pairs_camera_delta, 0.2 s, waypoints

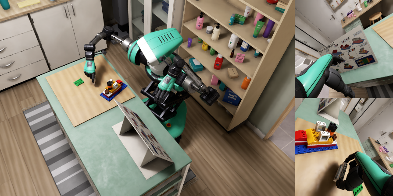R -389 -146 1849, -2 63 78, 0 78 -63, 38, tips 15 11 124, 15 83 125, 7 44 64, -9 41 57, -21 40 52. L 88 -21 1482, -1 64 77, 66 -58 49, 96, tips 15 12 123, 21 -106 124, 4 -106 125, -13 -107 122, -28 -104 102. Base. Camera 1412, 1 -63 -78

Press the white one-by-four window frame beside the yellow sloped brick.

R: position x=+2 y=-28 z=-35 grip=-15 thumb thumb_x=+1 thumb_y=+23 thumb_z=-3 index index_x=+2 index_y=-23 index_z=-3 middle middle_x=+0 middle_y=+1 middle_z=-2 ring ring_x=-1 ring_y=+1 ring_z=-1 little little_x=+0 little_y=+0 little_z=+0 | L: position x=+1 y=+0 z=+0 rotation rx=+0.0 ry=+0.0 rz=+0.0 thumb thumb_x=+0 thumb_y=+0 thumb_z=+0 | base forward=+0 left=+0 turn_left=+0.0
